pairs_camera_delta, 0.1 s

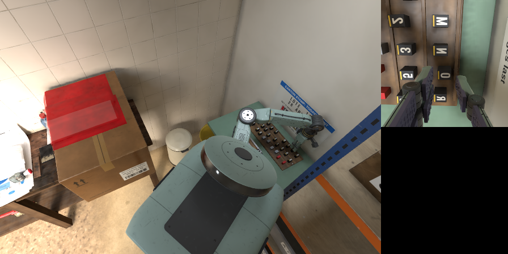R 659 120 1309, -1 57 82, 89 -37 27, 30. Base. Camera 1209, 0 -57 -82

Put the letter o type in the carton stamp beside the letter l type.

position x=+0 y=+6 z=+10 rotation rx=+0.3 ry=+0.5 rz=-0.3
